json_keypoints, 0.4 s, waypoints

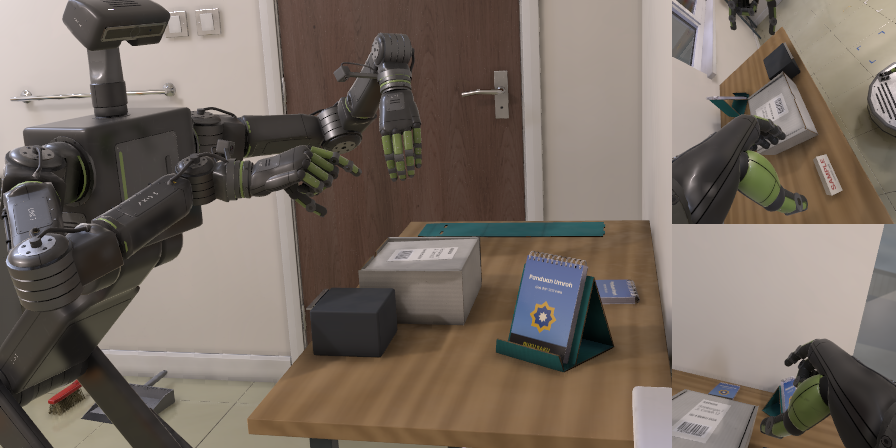R 507 -11 239, 56 58 -59, 71 4 70, 55, tips 15 -1 124, 15 94 125, 7 44 74, -9 40 65, -21 38 59. L 448 314 219, -2 22 -98, -42 88 21, 82, tips 15 2 124, 21 -95 125, 4 -96 125, -12 -96 121, -28 -96 107. Base. Camera 1298 -1284 539, -52 82 -23, 85 51 -7
{"right": {"points": [440.0, -80.6, 310.1, 480.6, -12.7, 212.5, 533.5, -9.7, 265.1], "thumb": [15.3, -0.6, 124.3], "index": [15.0, 94.0, 125.5], "middle": [6.5, 44.1, 73.7], "ring": [-9.4, 40.0, 65.5], "little": [-21.1, 38.5, 59.0]}, "left": {"points": [450.0, 287.1, 336.1, 426.3, 358.7, 229.8, 469.2, 268.5, 208.5], "thumb": [14.7, 1.6, 124.3], "index": [20.7, -95.3, 125.1], "middle": [4.4, -95.7, 125.3], "ring": [-12.2, -95.9, 121.4], "little": [-27.6, -95.8, 106.7]}, "base": [0.0, 0.0, 0.000]}

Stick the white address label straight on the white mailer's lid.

{"done": true}
